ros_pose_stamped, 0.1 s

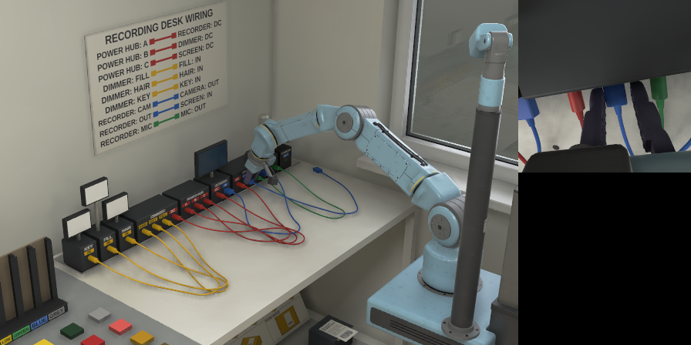R 819 -96 51, 44 0 -90, -1 -100 0, 24. Base. Camera -686 1741 1155, 57 -71 -41, -78 -62 1
pose: {position: {x: 0.8187, y: -0.0956, z: 0.0509}, orientation: {x: -0.974, y: 0.007, z: -0.224, w: 0.001}}
gripper: {position: 0.0241}
base: {forward: 0.0000, left: 0.0000, turn_left: 0.000}

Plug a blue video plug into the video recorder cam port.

pose: {position: {x: 0.8187, y: -0.0956, z: 0.0498}, orientation: {x: -0.974, y: 0.008, z: -0.226, w: 0.001}}
gripper: {position: 0.0335}
base: {forward: 0.0000, left: -0.0001, turn_left: 0.000}
